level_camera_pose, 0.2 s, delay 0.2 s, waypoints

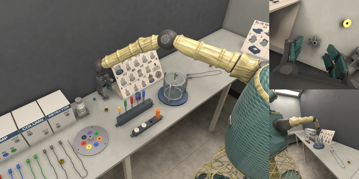R -253 1033 1106, 1 100 0, -67 1 -75, 70. Base. Camera 1112, -2 68 73, 100 3 0
R437758526501600500433501425070 B500500500

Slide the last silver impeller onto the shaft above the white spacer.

R437768526500600500438500422070
